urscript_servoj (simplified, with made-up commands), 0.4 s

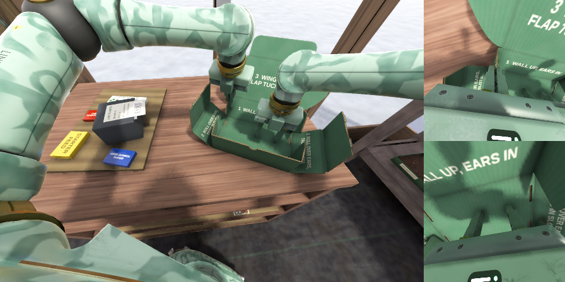R joints 128 11 -116 85 135 -84 91, 573 -31 15, 0 0 -100, 0 -100 0, 49. L joints 125 28 -100 95 114 -95 95, 633 119 84, 31 2 -95, 0 -100 -2, 3. Torso joints 132. Base. Camera 237 27 373, 56 22 -80, 37 -93 0
right: servoj([2.2282, 0.1870, -2.0171, 1.4899, 2.3485, -1.4592, 1.5881])
right: rq_move(141)
left: servoj([2.1813, 0.4935, -1.7531, 1.6565, 1.9975, -1.6568, 1.6646])
left: rq_move(248)
set_torso([0.132])
set_base([0.000, 0.000, 0.0000])

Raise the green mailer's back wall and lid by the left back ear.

right: servoj([2.2101, 0.1809, -2.0254, 1.4790, 2.3326, -1.4467, 1.5874])
right: rq_move(140)
left: servoj([2.1917, 0.5644, -1.7884, 1.9150, 1.8023, -1.6037, 1.8558])
left: rq_move(245)
set_torso([0.131])
set_base([0.000, 0.000, 0.0002])
